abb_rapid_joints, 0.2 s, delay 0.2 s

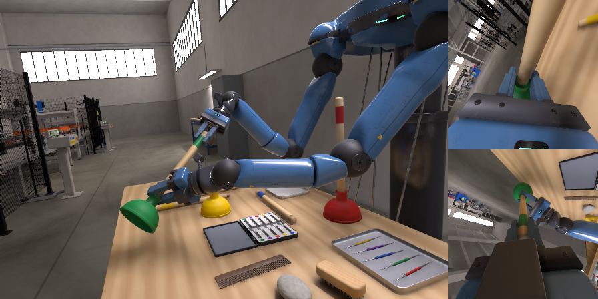R joints 6 22 118 35 -91 118, 632 -148 266, 68 50 -53, -73 46 -50, 21. L joints -14 34 62 43 -29 74, 796 -32 139, 80 -53 -27, -46 -27 -84, 32. Torso joints 624. Base. Camera 781 710 367, -25 -95 -16, -96 27 -9
T_ROB_R: MoveAbsJ [6.3,22.1,118.1,35.0,-90.7,117.9], vmax, fine, tool0;
T_ROB_R: g_MoveTo 21.1;
T_ROB_L: MoveAbsJ [-13.5,33.6,61.8,42.8,-28.7,74.2], vmax, fine, tool0;
T_ROB_L: g_MoveTo 31.9;
Set_torso [623.7];
Set_base [0.0,0.0,0.0];

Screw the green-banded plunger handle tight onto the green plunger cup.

T_ROB_R: MoveAbsJ [6.3,22.2,117.9,35.1,-90.8,163.9], vmax, fine, tool0;
T_ROB_R: g_MoveTo 0.0;
T_ROB_L: MoveAbsJ [-13.6,33.5,62.0,42.6,-28.7,74.6], vmax, fine, tool0;
T_ROB_L: g_MoveTo 0.0;
Set_base [0.0,0.1,0.0];
